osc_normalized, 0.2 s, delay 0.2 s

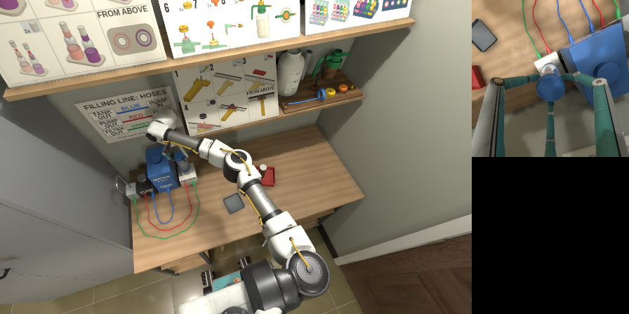R 704 71 1081, 0 0 -100, 83 55 0, 51, tips 0 -31 199, 27 16 199, -29 17 199. Camera 45 -25 2021, 51 -17 -84, -31 -95 0

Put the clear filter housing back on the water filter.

[-0.005, 0.002, -0.022, 0.000, 0.000, 0.000, 0.58, 0.000, 0.000, 0.000, 0.000, 0.000, 0.000, 0.000, 0.000, 0.000]
